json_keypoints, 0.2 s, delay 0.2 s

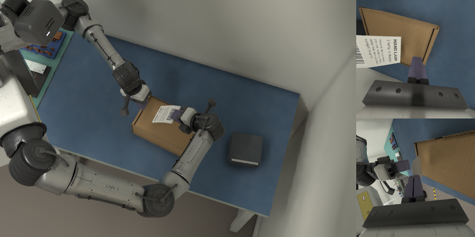R 519 -150 202, -40 71 -58, 36 -46 -81, 0. L 436 -39 154, 21 -32 -92, -57 73 -38, 0. Base. Camera 188 -722 1780, 19 33 -92, 90 -43 4
{"right": {"points": [566.5, -235.2, 271.8, 515.3, -145.0, 210.6, 522.5, -154.3, 194.2]}, "left": {"points": [411.3, -0.8, 264.5, 430.5, -31.8, 149.7, 442.0, -46.3, 157.3]}, "base": [0.0, 0.0, 0.000]}

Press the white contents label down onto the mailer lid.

{"right": {"points": [567.7, -235.5, 236.3, 516.6, -145.1, 175.2, 523.8, -154.4, 158.8]}, "left": {"points": [419.5, -11.5, 260.1, 437.9, -42.0, 145.1, 449.4, -56.5, 152.5]}}
